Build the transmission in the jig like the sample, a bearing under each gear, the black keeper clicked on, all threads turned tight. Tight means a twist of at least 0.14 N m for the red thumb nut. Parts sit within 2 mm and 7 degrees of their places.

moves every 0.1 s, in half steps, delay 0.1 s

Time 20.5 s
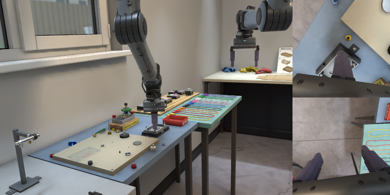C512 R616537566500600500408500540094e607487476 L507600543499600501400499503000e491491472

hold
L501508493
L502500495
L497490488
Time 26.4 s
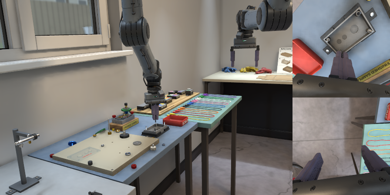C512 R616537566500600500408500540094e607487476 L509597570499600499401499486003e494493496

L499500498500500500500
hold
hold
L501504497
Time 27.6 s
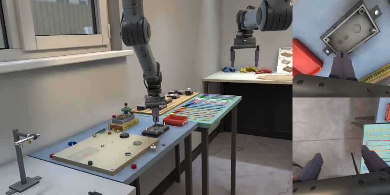C512 R616537566500600500408500540094e607487476 L509600570500600500401500485003e494493498

hold
hold
L499502498
L500500500500500500510
L500500500500500500506
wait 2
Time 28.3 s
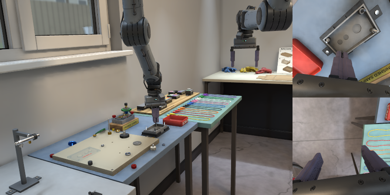C512 R616537566500600500408500540094e607487476 L509600570500600500401500485006e494493498

L500498500
L500492500
L500488500
L500490500
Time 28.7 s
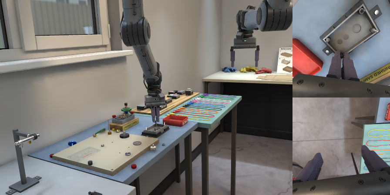C512 R616537566500600500408500540094e607487476 L509599570500600500401500485009e494493497

L500492500500500500491
hold
L502502499
L501510497
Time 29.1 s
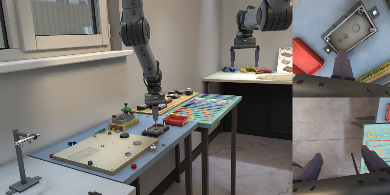C512 R616537566500600500408500540094e607487476 L509598570500600500401500485000e494493496

L498514496
L496510497
hold
L500508496
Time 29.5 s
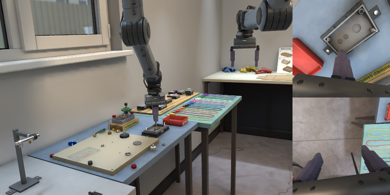C512 R616537566500600500408500540094e607487476 L509599570500600500401500485000e494493497

hold
hold
L499510494
L499514494
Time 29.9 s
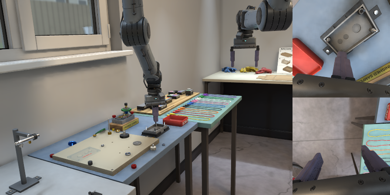C512 R616537566500600500408500540094e607487476 L509599570500600500401500485000e494493497

L500518491
L499518489
hold
hold
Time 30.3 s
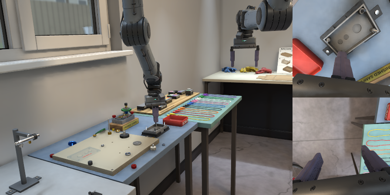C512 R616537566500600500408500540094e607486476 L509600570500600501401500485000e494493497

L499508494
L501498497
L501484493
L501472484500502500500
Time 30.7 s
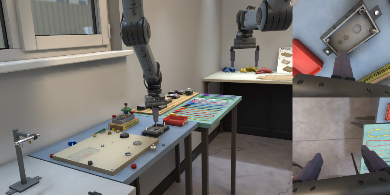C512 R616537566500600500408500540094e607487476 L509599569500600500401500485000e494493496

L503474459500512500500
L506484433498522501523
L507496421500530500500
L507504424500534500500
